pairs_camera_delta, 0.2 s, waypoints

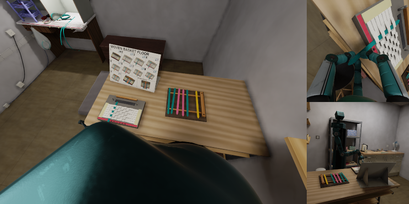R -326 176 743, 12 2 99, 94 -33 -10, 16, tips 0 -17 152, 14 8 151, -15 8 152. Base. Head 44 58. Camera 766, 0 -53 -85

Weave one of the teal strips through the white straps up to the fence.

position x=+0 y=+0 z=+0 grip=+6 thumb thumb_x=+0 thumb_y=-3 thumb_z=+0 index index_x=+3 index_y=+2 index_z=+0 middle middle_x=-1 middle_y=+1 middle_z=+0 | base forward=+0 left=+0 turn_left=+0.0
